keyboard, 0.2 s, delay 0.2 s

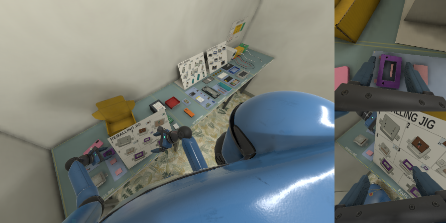R -77 665 256, -73 68 5, 6 0 100, 94. L -453 866 257, 40 75 52, 63 19 -75, 63. Base. Camera 1732, 0 80 60, 100 0 0

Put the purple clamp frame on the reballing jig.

L> f5 s1
